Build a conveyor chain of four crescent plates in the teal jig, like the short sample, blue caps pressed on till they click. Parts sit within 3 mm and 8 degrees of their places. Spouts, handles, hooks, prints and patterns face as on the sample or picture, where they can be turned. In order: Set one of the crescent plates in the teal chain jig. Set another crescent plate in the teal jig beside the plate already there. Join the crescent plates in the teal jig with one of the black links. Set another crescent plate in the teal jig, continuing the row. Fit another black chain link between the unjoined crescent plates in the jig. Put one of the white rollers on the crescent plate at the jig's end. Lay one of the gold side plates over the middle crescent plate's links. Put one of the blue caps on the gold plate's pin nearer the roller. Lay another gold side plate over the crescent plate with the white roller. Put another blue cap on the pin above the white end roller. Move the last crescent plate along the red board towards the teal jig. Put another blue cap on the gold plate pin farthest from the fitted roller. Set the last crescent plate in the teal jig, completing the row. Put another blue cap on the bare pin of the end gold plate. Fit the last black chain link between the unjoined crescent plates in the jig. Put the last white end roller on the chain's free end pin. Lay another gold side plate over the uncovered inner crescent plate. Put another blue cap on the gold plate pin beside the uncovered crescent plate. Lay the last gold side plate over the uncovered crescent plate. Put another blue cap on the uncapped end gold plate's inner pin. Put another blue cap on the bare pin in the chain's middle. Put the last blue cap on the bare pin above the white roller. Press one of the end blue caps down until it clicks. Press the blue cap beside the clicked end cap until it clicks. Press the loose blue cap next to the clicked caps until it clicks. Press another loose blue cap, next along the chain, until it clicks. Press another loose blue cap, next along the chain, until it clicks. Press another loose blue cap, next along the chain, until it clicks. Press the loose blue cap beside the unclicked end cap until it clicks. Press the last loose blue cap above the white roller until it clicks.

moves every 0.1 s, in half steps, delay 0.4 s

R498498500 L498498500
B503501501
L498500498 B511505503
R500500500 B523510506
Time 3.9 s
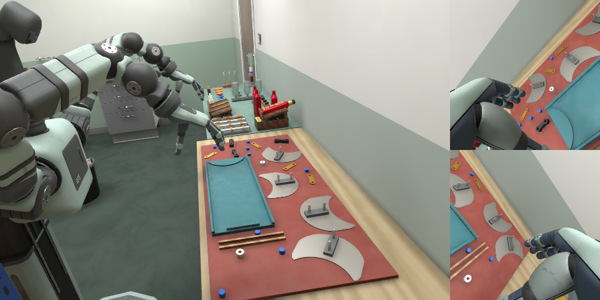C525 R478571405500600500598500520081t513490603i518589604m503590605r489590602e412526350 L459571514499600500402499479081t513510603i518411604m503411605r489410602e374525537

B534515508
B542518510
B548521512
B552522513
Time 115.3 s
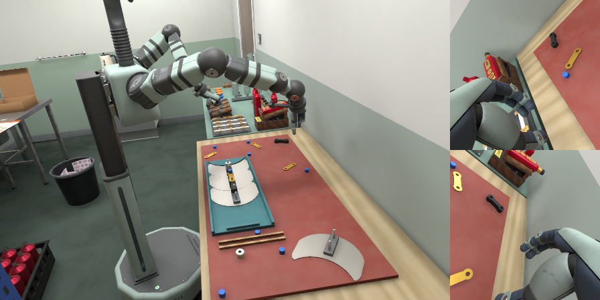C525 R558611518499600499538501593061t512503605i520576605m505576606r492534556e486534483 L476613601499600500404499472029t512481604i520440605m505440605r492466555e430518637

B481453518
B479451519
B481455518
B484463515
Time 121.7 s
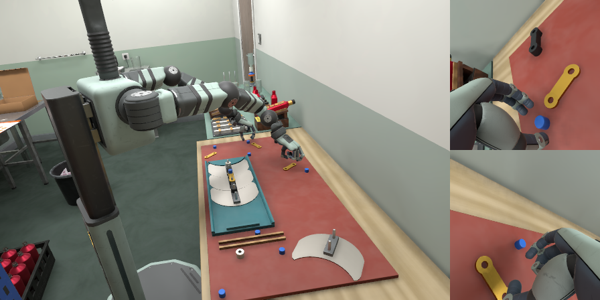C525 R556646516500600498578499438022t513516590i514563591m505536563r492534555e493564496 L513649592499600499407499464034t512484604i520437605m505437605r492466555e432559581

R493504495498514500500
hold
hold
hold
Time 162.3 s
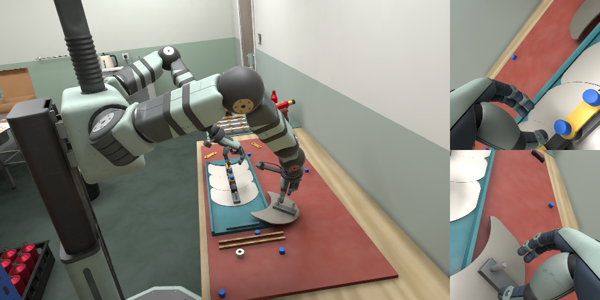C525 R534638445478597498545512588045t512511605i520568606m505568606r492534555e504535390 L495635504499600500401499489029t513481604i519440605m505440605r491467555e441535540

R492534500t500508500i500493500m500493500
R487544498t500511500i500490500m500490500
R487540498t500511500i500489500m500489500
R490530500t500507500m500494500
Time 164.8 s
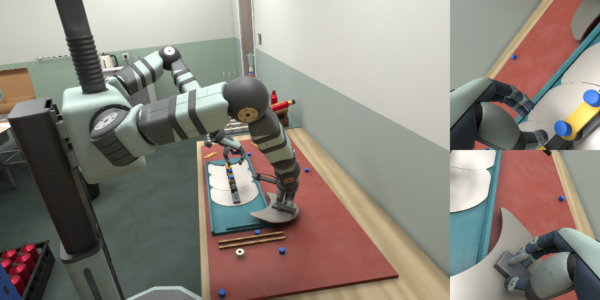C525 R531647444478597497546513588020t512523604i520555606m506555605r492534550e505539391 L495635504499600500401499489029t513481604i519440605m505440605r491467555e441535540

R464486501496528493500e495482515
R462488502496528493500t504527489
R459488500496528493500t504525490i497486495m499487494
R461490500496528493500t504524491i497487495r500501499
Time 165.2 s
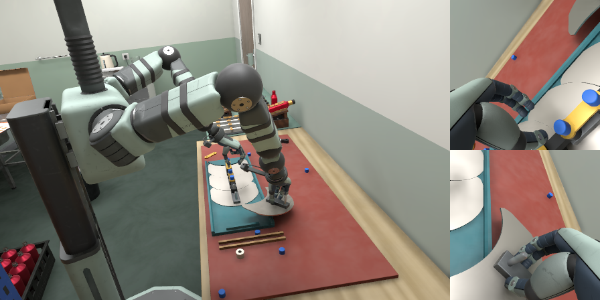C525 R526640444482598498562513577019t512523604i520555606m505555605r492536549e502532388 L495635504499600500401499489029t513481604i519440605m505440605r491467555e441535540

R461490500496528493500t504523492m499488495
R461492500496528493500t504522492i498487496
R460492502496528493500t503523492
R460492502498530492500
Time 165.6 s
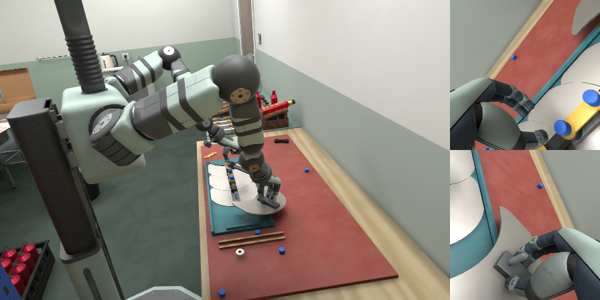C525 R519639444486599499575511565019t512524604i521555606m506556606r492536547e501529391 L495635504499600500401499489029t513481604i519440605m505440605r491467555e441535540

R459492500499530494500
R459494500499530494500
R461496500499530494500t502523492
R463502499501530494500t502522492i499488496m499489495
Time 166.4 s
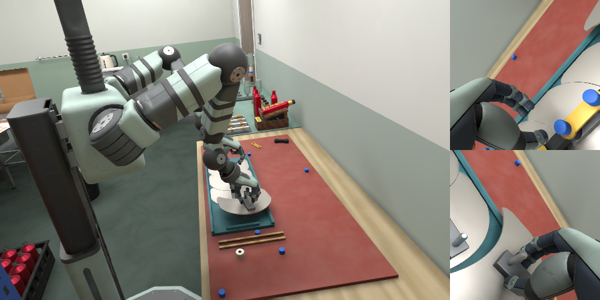C525 R503639444496600499597504526020t513523605i520555606m505555606r492537547e497527424 L495635504499600500401499489029t513481604i519440605m505440605r491467555e441535540

R495504497500502500500e500512502
Rt502524491i498488496e502502498
hold
hold
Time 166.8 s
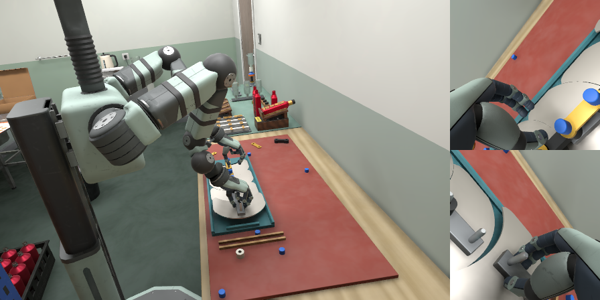C525 R498643445500600499599500510020t513523605i521555606m505555605r492537547e492535441 L495635504499600500401499489029t513481604i519440605m505440605r491467555e441535540

hold
hold
hold
R496492499
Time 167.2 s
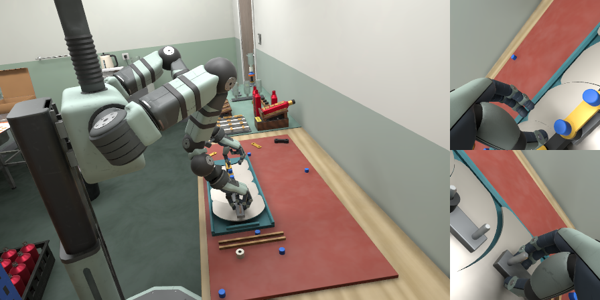C525 R498644444500600499600500509020t513523605i521555606m505555605r492537547e492537442 L495635504499600500401499489029t513481604i519440605m505440605r491467555e441535540

hold
hold
hold
R497498496504498497500
R497504495505496497500
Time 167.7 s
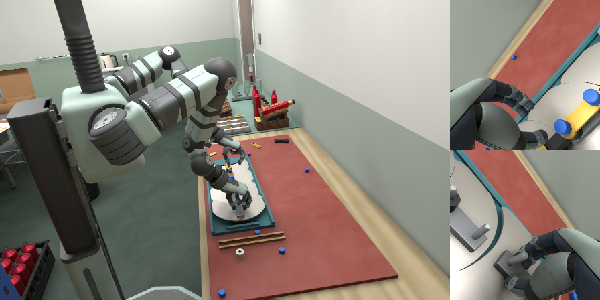C525 R498644444500600499600500509020t513523605i520555606m505555605r492537547e492537442 L495635504499600500401499489029t513481604i519440605m505440605r491467555e441535540

R497508495
R498508498
R496504501
R496498503
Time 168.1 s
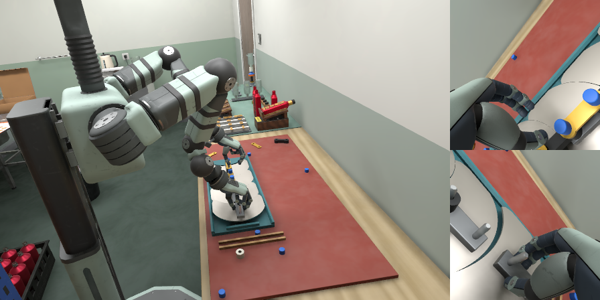C525 R498645444501600500599499510020t513523605i520555606m505555605r492537547e492537442 L495635504499600500401499489029t513481604i519440605m505440605r491467555e441535540

R496496501
Rt501524491i498487495m500489495
hold
R498494500
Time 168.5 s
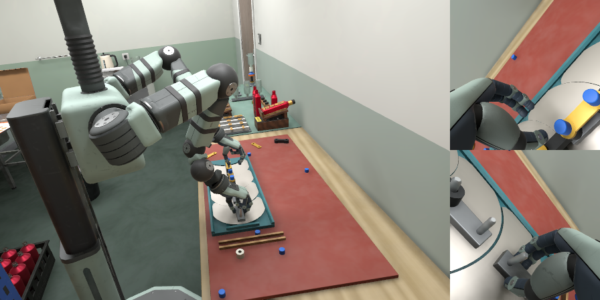C525 R498647444501600501599498511020t513523604i520555606m505555605r492537547e492541443 L495635504499600500401499489029t513481604i519440605m505440605r491467555e441535540

Rt502525491m500488495
Rt503526490i498486496
R496492499
R496492499500502500500
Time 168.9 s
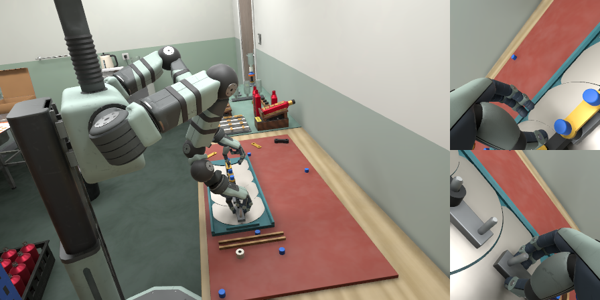C525 R498648444501600501599498511020t512523604i520555605m505555605r492537547e492541443 L495635504499600500401499489029t513481604i519440605m505440605r491467555e441535540

R496492499498504498500t502525491i497487495
Rt502523491m499489495
R496492499500502500500t502522493i498488496m499490496
hold
R498492498500500500500t502523492
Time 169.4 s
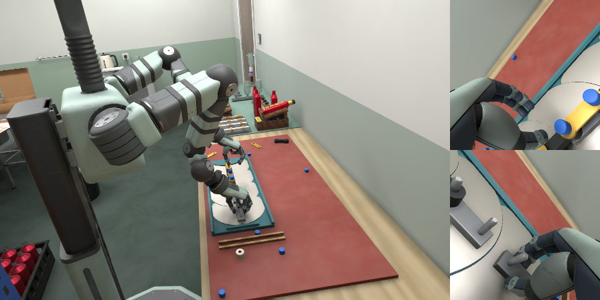C525 R498648444501600501599498510019t513523605i521555606m506555606r492537547e492541443 L495635504499600500401499489029t513481604i519440605m505440605r491467555e441535540

hold
Rt502521492i498489496
R496500501t502516495i498492497m500492497
Rt501506499i499497499m500497499
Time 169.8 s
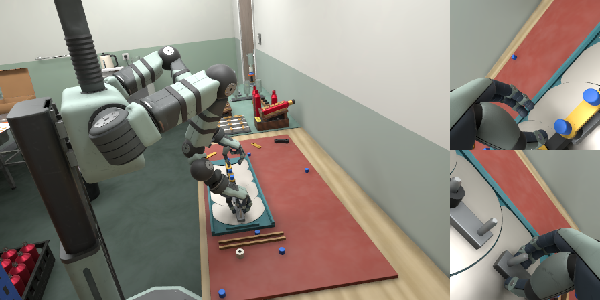C525 R498648444502600501600498509020t512523605i521555606m505555606r492537547e492541444 L495635504499600500401499489029t513481604i519440605m505440605r491467555e441535540

R496496499t500500501i500501500m500501500
Rt500499500
Ri500501500m500501500
Rt500500499m500501500
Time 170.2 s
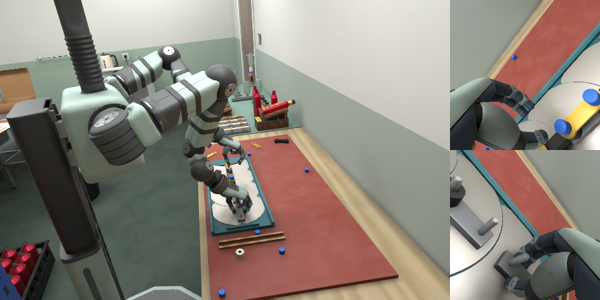C525 R498648445502600500600498509020t512522605i520555605m506555606r492537547e492542444 L495635504499600500401499489029t513481604i519440605m505440605r491467555e441535540

Rt500498500i500503500m500503500
R498498498t500494500i500506500m500506500r500499502
R498494498t500493500i500507500m500507500r500498505
R498480498t501495500r500498506
R498466498t501498500r500498505
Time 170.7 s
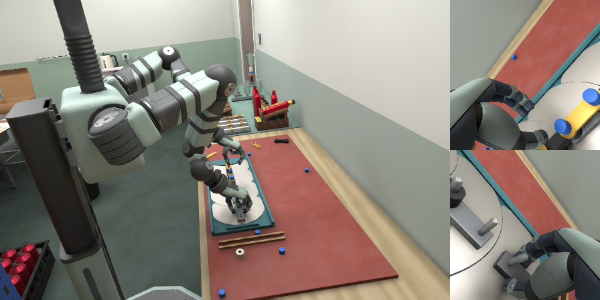C525 R498648445502600500600498509024t512520605i520557606m506557606r492537547e492541444 L495635504499600500401499489029t513481604i519440605m505440605r491467555e441535540

R498452498498500500500r500499504
R498444498498500502500
R500452498498500502500t500501500m500499500
R498466498m500499500r500500501
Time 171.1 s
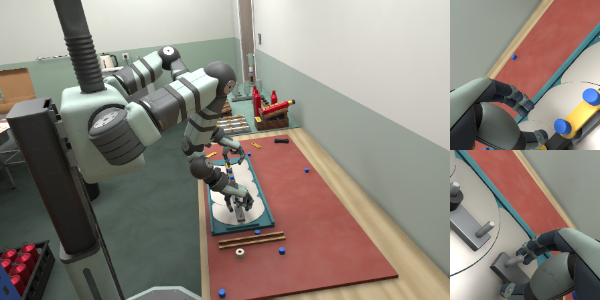C525 R498645445502600500600498509038t512514605i520564606m506564606r492534552e491539444 L495635504499600500401499489029t513481604i519440605m505440605r491467555e441535540

R498482498m500499500
Rm500500499
hold
hold
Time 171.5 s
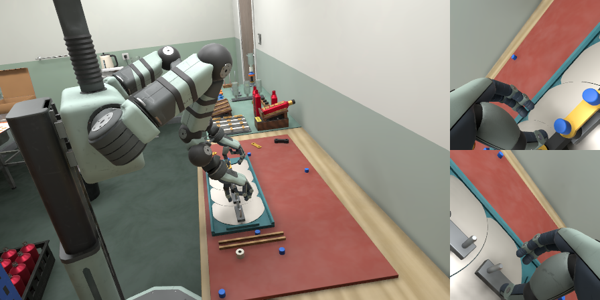C525 R498635445500600499600500509038t513514605i520564606m506564606r492534555e490528439 L495635504499600500401499489029t513481604i519440605m505440605r491467555e441535540

B501503496
B502511484
B505522467
B508533451
B510540440
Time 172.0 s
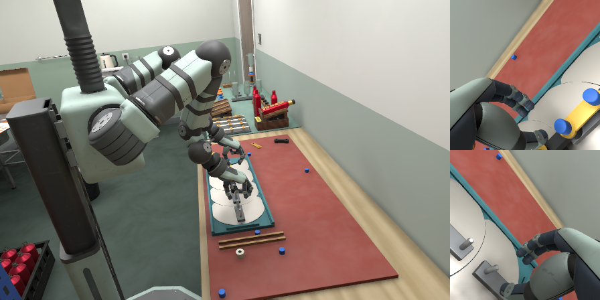C525 R497634445500600499600500509037t513515605i520564606m506564605r492533555e489526438 L495635504499600500401499489029t513481604i519440605m505440605r491467555e441535540

B511544433
B511544433
B510541437
B508534448
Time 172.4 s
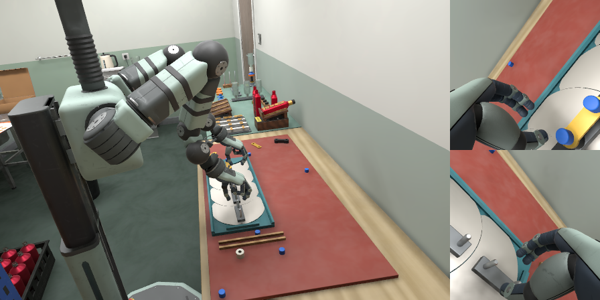C525 R496634443500600500600500502037t513515605i520564606m506564605r492533555e487526438 L497634502499600500400499496029t513481604i519440605m505440605r491467555e448535543

B506525462
B504514479
B501507489
B498511484
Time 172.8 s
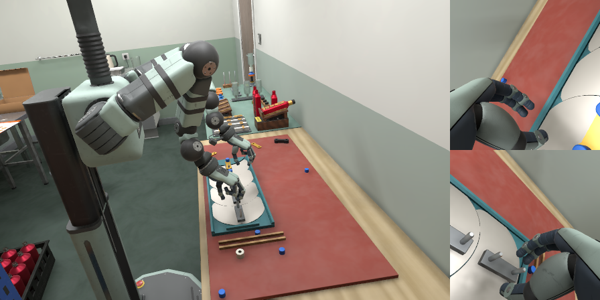C525 R491634443500600499598500481037t513515605i520564606m506564605r492534555e481526439 L505635501499600500401499517029t513481604i519440605m505440605r491467555e463535550

B496522468
B495534451
B495542440
B495547434
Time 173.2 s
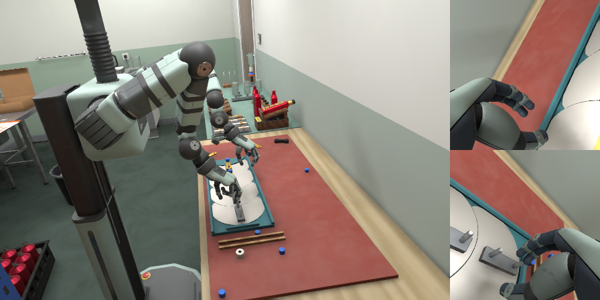C525 R489634443500600499596500473037t513515605i520564606m506564605r492534555e479526439 L508635500499600500403499525029t513481604i519440605m505440605r491467555e470535551

B495547433
B495544437
B496536449
B497525463
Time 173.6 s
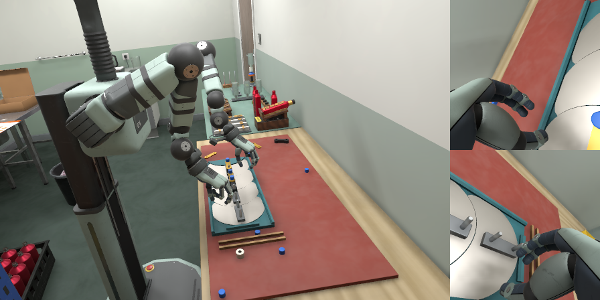C525 R481634442500600500592500461037t513515605i520564606m506564605r492534555e471526441 L506635496499600500407499537029t513481604i519440605m505440605r491467555e476535553

B499513481
hold
hold
R497500496
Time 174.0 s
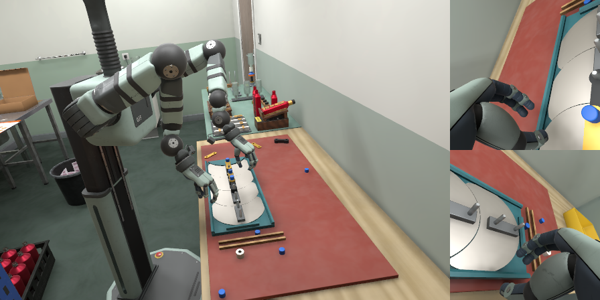C525 R470634446500600499583500445037t513515605i520564606m506564605r492534555e460526445 L505635494499600500415499553029t513481604i519440605m505440605r491467555e486535555

hold
hold
hold
hold
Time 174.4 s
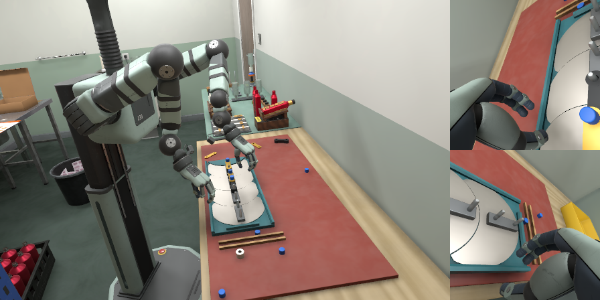C525 R469634446500600499581500442037t513515605i520564606m506564605r492534555e458526446 L505635493499600500417499556029t513481604i519440605m505440605r491467555e488535554

hold
R497500496500498500500 L498496502t500501500i501499500m500499500
R500498482500488500500 L499482515500492500500t500503500i501497500m500498500
R505496466500478500500 L500472533500484500500
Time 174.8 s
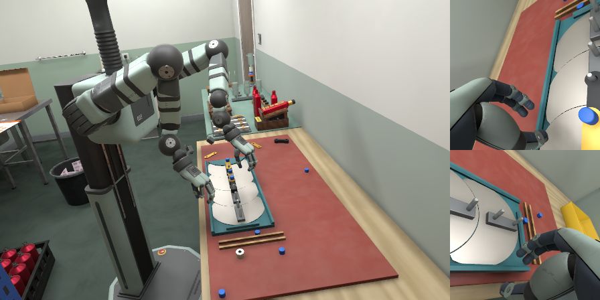C525 R469634446500600499582500442037t513515605i520564606m506564605r492534555e458526446 L505635493499600500417499556029t513481604i519440605m505440605r491467555e488535555

R506498460502476500500 L502484563500478500500
R505500462502480500500 L506506593502472500500
R502500479500488500500 L509520606500468500500
L510526610500468500500e497520568
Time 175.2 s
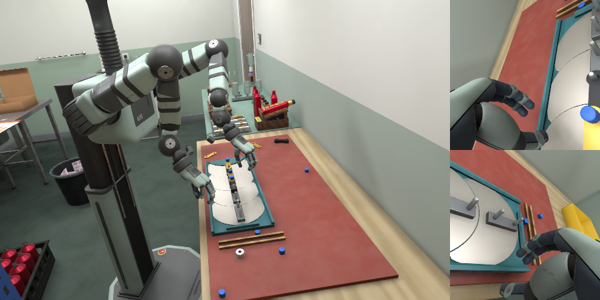C525 R469634445500600499584500445037t513515605i520564606m506564605r492534555e458525443 L505633494499600500416499554031t513482604i520439605m505439605r491467555e487534555

L511528614500466500500e494522573
L510528612500466500500
L510528610502468500500
R498500498 L509528606502468500500
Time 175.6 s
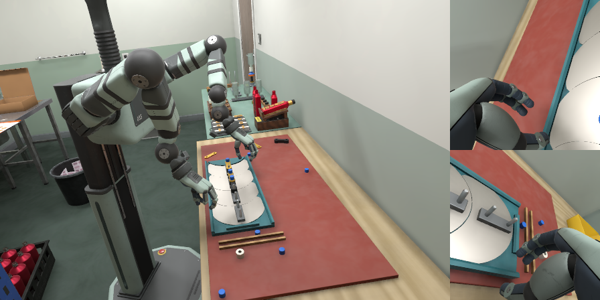C525 R470634437500600501590501457037t513515605i520564606m506564605r492534555e450525423 L507633511499600500407499537034t513484604i520437605m505438605r491467555e486532566

L508528602502468500500
L507530595500470500500e479528559
L504532571500478500500
L503528544500486498500
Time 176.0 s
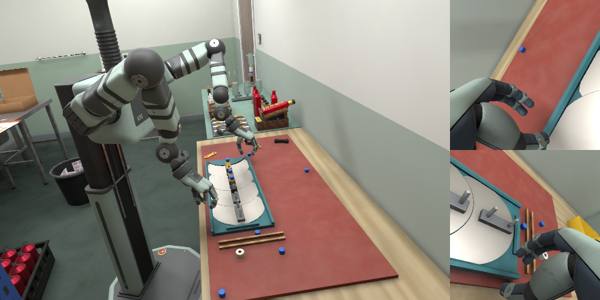C525 R470634438499600500591501458037t513515605i520564606m506564605r492533555e450525422 L510640535499600500401499514034t513484604i520437605m505438605r491467555e484536581

L502516520502492498500
hold
hold
hold
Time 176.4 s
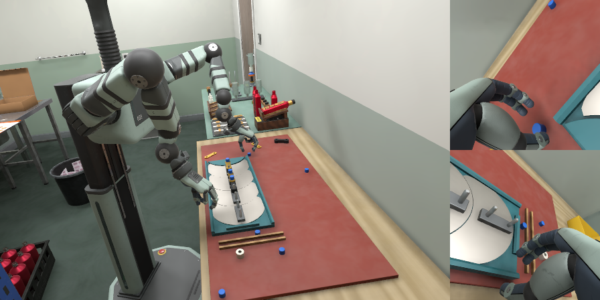C525 R470634438499600500591501457037t513515605i520564606m506564605r492534555e450525422 L512646554499600500400499493034t513484604i520437605m505438605r491467555e480541593

hold
hold
L497498496
hold
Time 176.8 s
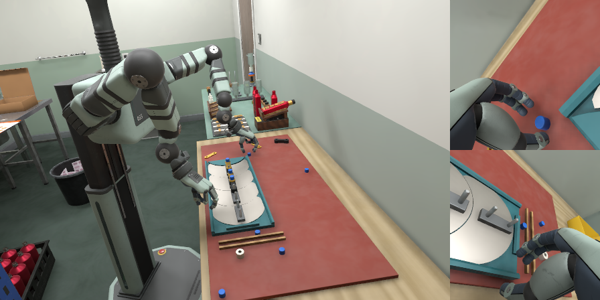C525 R470634438499600500590501457037t513515605i520564606m506564605r492534555e450525422 L512649557499600501401500489034t513484604i520437605m505438605r491467555e480543594

L497498496
hold
hold
hold
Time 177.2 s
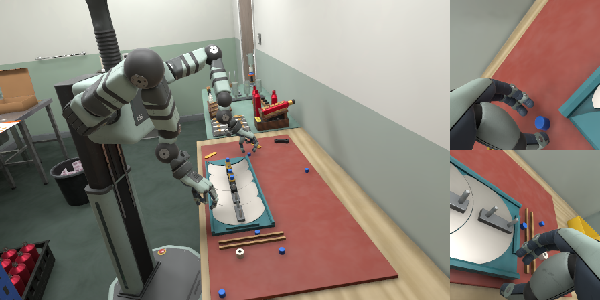C525 R470634438499600500591501457037t513515605i520564606m506564605r492534555e450525422 L512648557500600501401500489034t513484604i520437605m505438605r491467555e480543594

L498510502t500496500i500504500m500503500
L498520502t500493500i500507500m500506500
L498520502500500502500t500490500i500510500m500509500
L498512500t500490500i500510500m500510500
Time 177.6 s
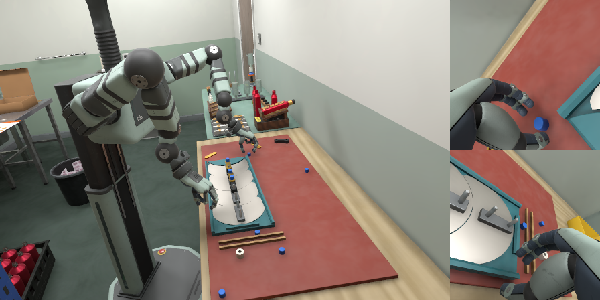C525 R470634438499600500591501457037t513515605i520564606m506564605r492534555e450525422 L512648556499600501401500489034t513484604i520437605m505438605r491467555e480543593

Lt500496499i499502499m500501499
L498500498t500501500i499501500m501500500
Lt500502500i500503500m500502500
Lt500498500i500502500m500501500
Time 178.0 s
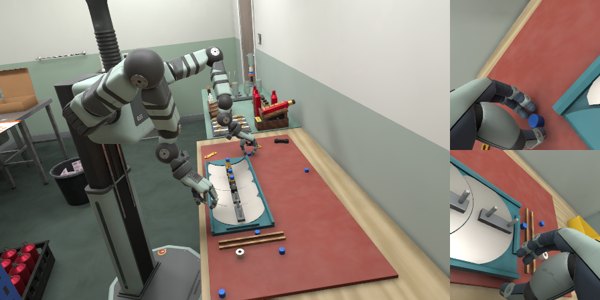C525 R470634438499600500591501457037t513515605i520564606m506564605r492533555e450525422 L512652557499600501401499489019t513476604i520445605m505445605r491467555e481545593

Lt501490497i499505498m500504498r500499498
L498494498t500498500i500502500m500502500r500499500
L495478497t500499500m500500501
L492460489t500493498i499505499m500503499r500500499
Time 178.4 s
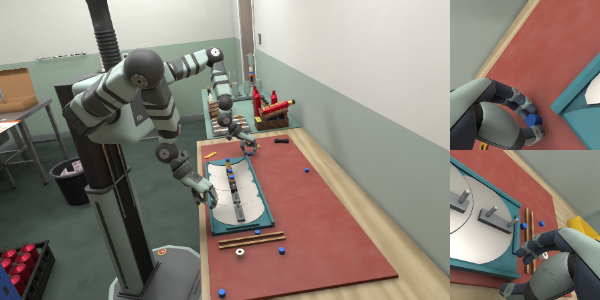C525 R470634438499600500591501457037t513515605i520564606m506564605r492534555e450525422 L512652557499600501401499489014t513475604i520449605m505448605r491467555e481545592

L484446469t501489497i499505498m500504498r500500498
L473444446i499505498
L463454428t501489497i499506498m500505498r500500498
L457466417500500500500m500506498r500500498
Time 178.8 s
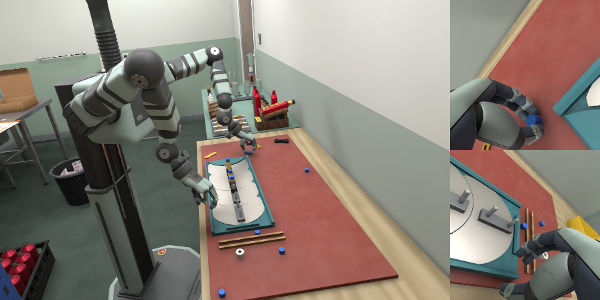C525 R470634438499600500591501457037t513515605i520564606m506564605r492534555e450525422 L512650556498600501401499489012t513474604i520450606m505448605r491466555e481544593

L454474413t501489496r500500498
L454476413t501488496r500500498
L454476413r500500498e503488373
L454476413i499506498m499506497r500499498e487482372
